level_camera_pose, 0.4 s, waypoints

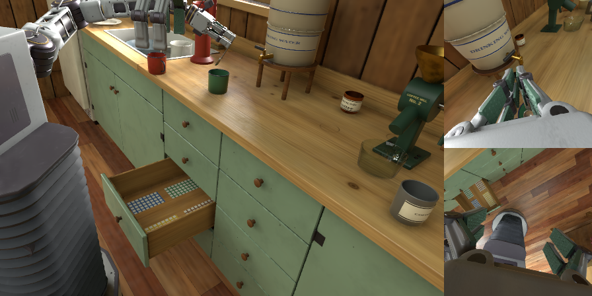R -97 142 568, 0 100 0, -13 0 -99, 112. L 46 275 1179, 87 47 -11, -12 0 -99, 7. Camera 1366, 4 54 84, 100 -8 0
R476536392500600500487500401112 L511569545587547489488500401007

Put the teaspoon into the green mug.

L512581544588546489488500401000
